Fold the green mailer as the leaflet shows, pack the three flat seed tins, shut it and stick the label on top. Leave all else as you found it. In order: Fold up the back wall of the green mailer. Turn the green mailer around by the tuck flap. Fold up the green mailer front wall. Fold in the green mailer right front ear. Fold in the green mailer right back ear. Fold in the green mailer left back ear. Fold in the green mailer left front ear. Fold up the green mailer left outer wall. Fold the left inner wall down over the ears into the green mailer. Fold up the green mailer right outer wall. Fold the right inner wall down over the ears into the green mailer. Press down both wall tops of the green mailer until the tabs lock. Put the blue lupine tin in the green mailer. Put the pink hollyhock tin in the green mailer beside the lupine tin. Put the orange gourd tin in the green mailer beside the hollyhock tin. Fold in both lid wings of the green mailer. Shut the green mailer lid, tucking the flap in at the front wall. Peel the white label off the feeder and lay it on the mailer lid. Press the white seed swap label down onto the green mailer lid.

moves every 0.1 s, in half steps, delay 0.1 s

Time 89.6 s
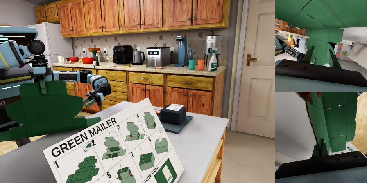C514 R384555471500600500456500590002e315524447 L412589517446526420583501444044e395561621

R501502502500438500500 L501500497501500502500
R501504502501436502500
R503502501498450501500 L501500497
R502500499498478501500
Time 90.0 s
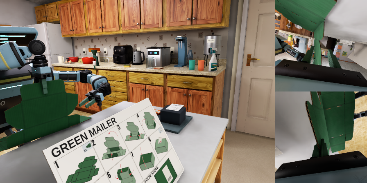C514 R384555471500600500423500564002e315525446 L412589517446526420583501444044e395561620

R500500500
hold
hold
L486504505507502514500
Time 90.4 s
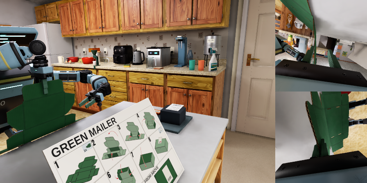C514 R384555471500600500417500556002e315525447 L412589517446526420583501444044e395561620

L471506507515502526500
L462510497516500528500
L456512481513500523493
L452518460509500513500e506500484
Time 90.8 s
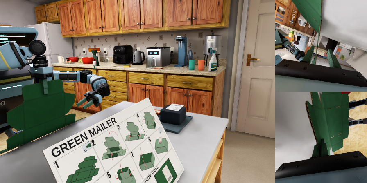C514 R384555472500600500417500556002e315525447 L406590517441524423581521445043e395562620

L449520443e509502474
L449520435e511508466
L452522436e510514464
L459516446e510510464
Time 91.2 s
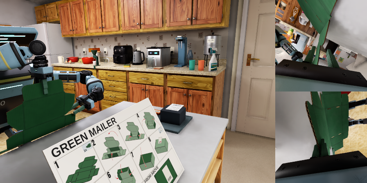C514 R384555471500600500417500556002e315525447 L395594504440524424580525445037e397563613

L466514457
L482506476
hold
hold
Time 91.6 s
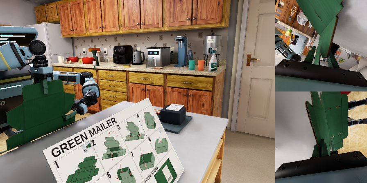C514 R384555471500600500417500556002e315525447 L389597497440524423580525446037e398564610

L501500502500500500462
hold
hold
L500500500
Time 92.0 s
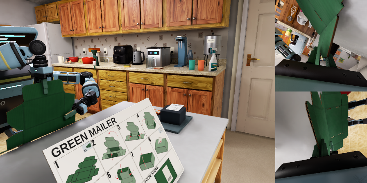C514 R384555471500600500417500556002e315525447 L389597497440524423580525446012e398564610

hold
hold
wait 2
R500500500500500500540
R500500500500500500540
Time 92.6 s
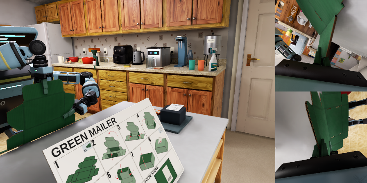C514 R384555471500600500417500556002e315525447 L389596497440524424580525445002e398564609

R500500500500500500537
hold
hold
hold
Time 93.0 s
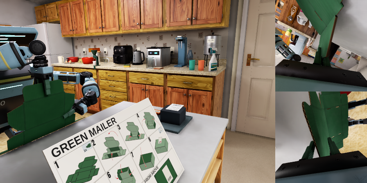C514 R384555471500600500417500556044e315525447 L389597497440525424580525446002e398564610

R502478499e496476512
R503440498e496452534
R503412498
R504408499
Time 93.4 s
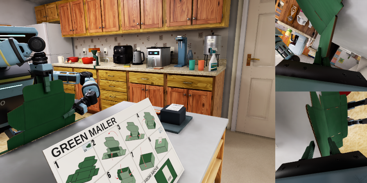C514 R384547471500600500417500556044e315517453 L389597497440525424580525446002e398564610

R497426499
R473462503
R451490506
R442500508
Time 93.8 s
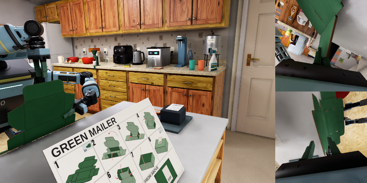C514 R381534472500600500417500556044e312512453 L389597497440524424580525446002e398564610

R444510506499500498511 L504500492497500499500
R446530498496500493500 L518498480497500495500
R445546486493500490500 L528498467496500493500
R441558480492500488500 L534498458494500492500
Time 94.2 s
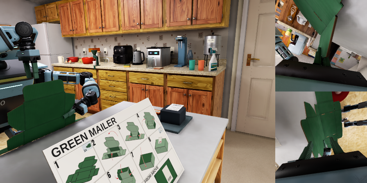C514 R369538472504600497417505556055e303514437 L391596494441525423580523445002e399565605

R435566479490500485500 L537500455493500490500
R432572485489500483500e437522432 L544498454493498486500
R438582498488500482500e447522446 L546498454493498486500
R450590512485498478500e464524461 L549502458491500487500
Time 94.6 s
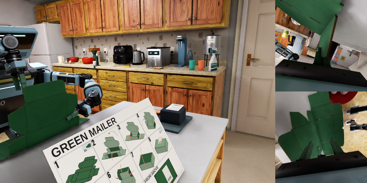C514 R355553468516598489419520555055e290519423 L400596485443526422582514444002e400566594

R466596525484498477500e488524479 L550510464491500487500
R475598534484500477500 L540512473492498488500
R477596537484500477500 L520506487
R478596539484498477500
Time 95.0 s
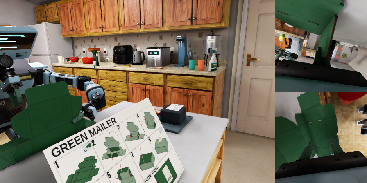C514 R348574474534591477424541551055e291524420 L409598477445526421583504444002e400568585

R478596539484498477500
R482596534485500478500e563534540
R489598527485500478500e567544542
R502590513489500483500e555552535
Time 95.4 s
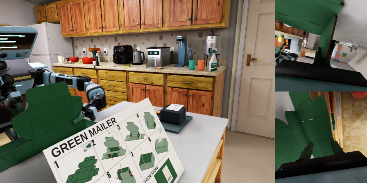C514 R344595481548581467433559545055e304532428 L409598477445526420583504444002e400568585

R518572495494500492500e528544517
R523548487498500497500 Le502496499
R513520491
L500500500
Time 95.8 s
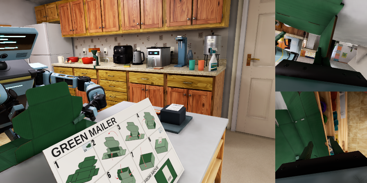C514 R346609481553576464436564543055e308539430 L409598477445526420583504444002e400568585

hold
R500500500
R506510494
R519530482
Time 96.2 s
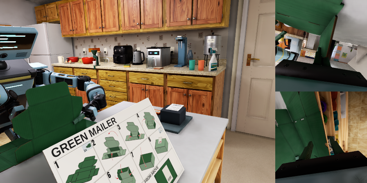C514 R347609481553576464436565542055e308539430 L409598477445526420583504444002e400568585

R528544474500498500500
R525544473
R518526480500498500490
R510496491
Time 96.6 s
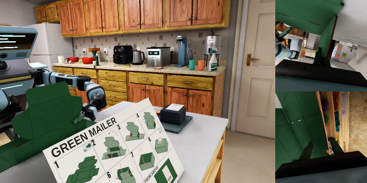C514 R352618475553577464436564542055e306544427 L409598477445526420583504444002e400568585

R504476499500500500481
R501474502
R500476500500500500490
R502478499
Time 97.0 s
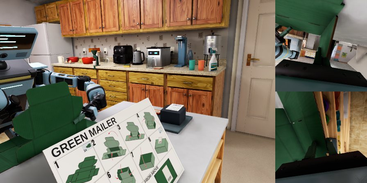C514 R353614475554576464436564542027e305541426 L410598477446526420583503444002e400568585

R505480497500500500490
R509480496500500500490
R513482494501500502495
R516482492
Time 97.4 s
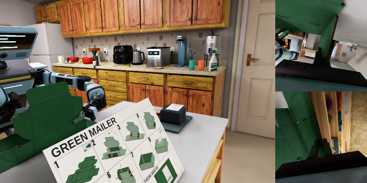C514 R354609474554576464436565541013e303538426 L410598477446526420583503445002e400568585

R515486490503500505493
R512492492509500513494e486484493
R507498496517500525495
R508494494522502533500
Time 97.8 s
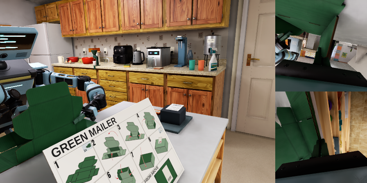C514 R356607473549581468432559544005e300536424 L409598477446526420583503444002e400568585

R510494493526502538500
R512496492526500538500 L500500500
R512498492526500538500
R513498494526502538500
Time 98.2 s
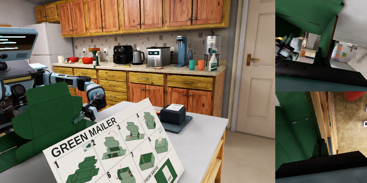C514 R359605471524596484420529552002e298537422 L409598477445526420583503444002e400568585

R516498492519502528522
R523498484
R535498477501502497539
R543496471496502491500e507494507
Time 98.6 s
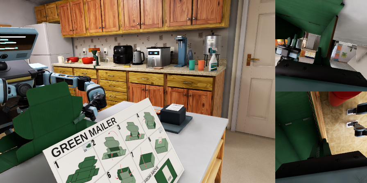C514 R363604468508599494417510554027e300539422 L410598477446526420583503445002e400568586

R543498471492500488500
R541504475492500488500
R538514477492502488500
R534524479491500487500
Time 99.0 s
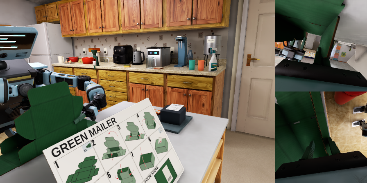C514 R371604463515598490418518554044e302539424 L410598478447526419584502446002e400568586

R528532481491500487500
R523538484493500490500
R517544486496502493500
R512546489
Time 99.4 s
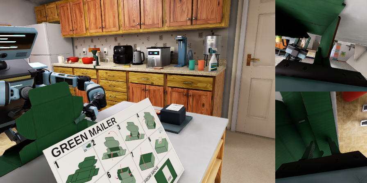C514 R376607460522597486419526552044e302541424 L411598478449526418585501447003e400568586

R503532493500502500500
R491506501501502504500
R476486514504502509500
R460478527506502513500
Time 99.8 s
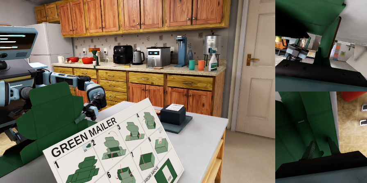C514 R375606460519597488418523553044e302541424 L411598478448526419585502447003e400568586

R449478535
R442484539494500492500e479470490
R441472528490500485500 L497498499
R446442503 L500492500
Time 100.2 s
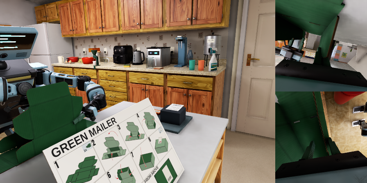C514 R363602468518598488418521553044e298534422 L409598477445526420583504444002e400568585

R462436487 L502488499
R481462489500500500500
hold
hold
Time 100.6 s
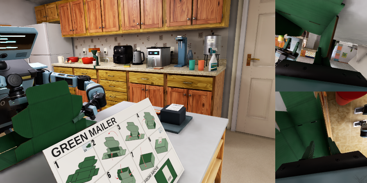C514 R357592466520597487419524553044e292530419 L409596477445526420583504444002e400567585

hold
hold
B501502498
B501506496
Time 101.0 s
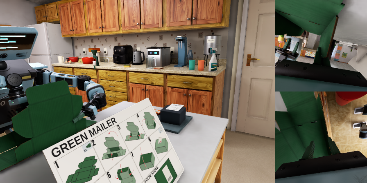C514 R357592466520597487419524553044e292530419 L409596477445526421583504444002e400567585

B502509493
B502512491
B503515488
B504518486
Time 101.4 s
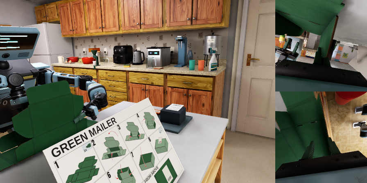C514 R358592468520597486420524556044e292530422 L411596477443526422581504442002e405567585

B504521484
B505524482
B505526480
B506528478
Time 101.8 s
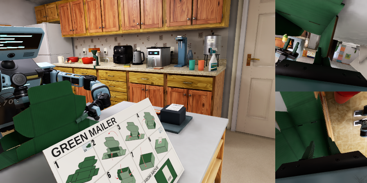C514 R361592470519597485424524560044e293530428 L414596476439526425578504437002e414567585

B506530476
B507532475
B507534474
L501500501 B508535472
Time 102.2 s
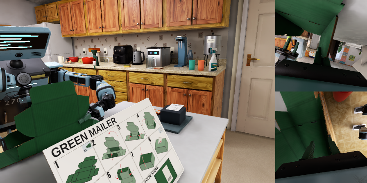C514 R365592473518597484428524565044e294530436 L419596475433526430573504432002e427567583

B508536471
B508537471
B508538470
L500500500499500499500 B509539469
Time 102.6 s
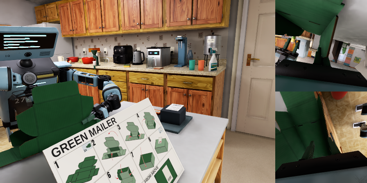C514 R370592475516597482434524572044e296530445 L424596473427526436567504425002e441567580

B509539469
B508539470
B508539470
B508538470
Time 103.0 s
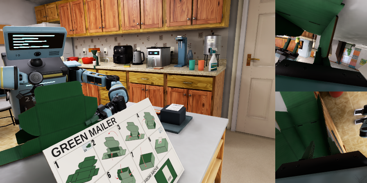C514 R375592478515597481440524577044e298530452 L428596471422526442560503420002e453567577

B508537471
B508536472
B508535473
B507534473
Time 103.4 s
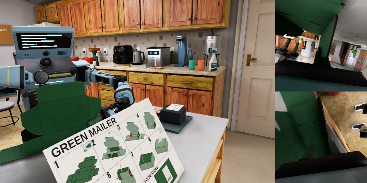C514 R381592480513597480448524582044e303530463 L434596468417526450552503415002e470567570

B507532475
B506530477
B506528478
B505525480
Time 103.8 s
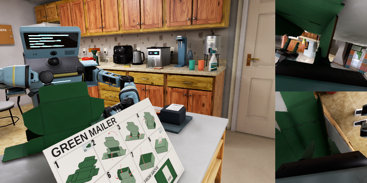C514 R386592481511597479454524586044e307530470 L437596465414526456546503411002e481567564

B505523482
B504520484
B504518486
B503515489
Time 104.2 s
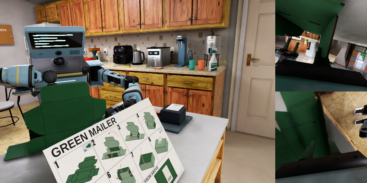C514 R389592481510597478459524588044e309530475 L440596463412526461541503409002e488567560

B502512491
B501508493
R498500499 B501505496
hold
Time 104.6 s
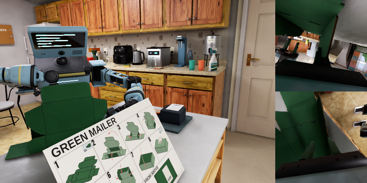C514 R391592482510597478461524589044e311530477 L440596462411526463539503408002e491567558

hold
hold
R470502498498476484460 L500502500
R442504499496454468460
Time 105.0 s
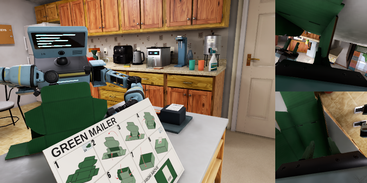C514 R389592481515596478456526586040e305531476 L441596462411526463539503408002e491567558

R426506501497446462460
R429504502497444462500
R436504503497446462500
R436504503498450464500
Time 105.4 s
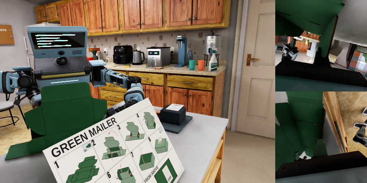C514 R373593481549586489436545562000e269544483 L441597462411526463539503408002e491567558

R438502504496454468500
R445500502497458471500
R452506501498462475500
R474530489498476484500 L500502500
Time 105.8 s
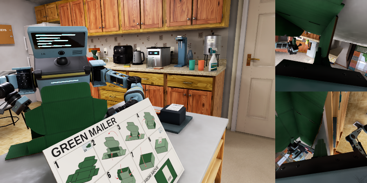C514 R361594482568573506431561539000e249553498 L441596462411526463539503408002e491567558

R501554478e502510496
R513568475498498499500
R514562471
R517530460494498504500
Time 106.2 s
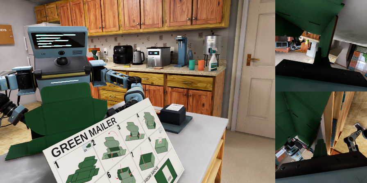C514 R362606477570571508432563536000e251556496 L441597462411526463539503408002e491567558

R525496447486496507500
R536482446480494511500
R548484453477492514500
R558486471477492514500
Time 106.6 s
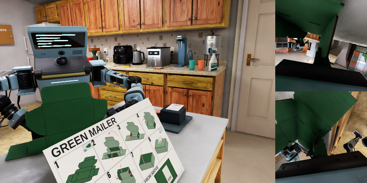C514 R370605466564577502425562524000e261554488 L441597462411526462540503408002e491567558

R564490488477492514500e570474458
R562494507477492514500e572468463
R559498519477494514500e570476469
R552504535479494513500e563482475
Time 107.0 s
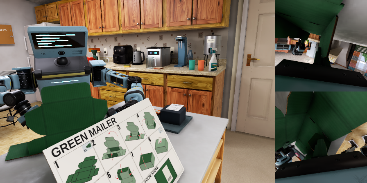C514 R383603466556583491418556510000e276549480 L441597462411526463539503408002e491567558

R540512548482492512500
R527518555484494513500
R515522556486496513500
R507516540490498509500
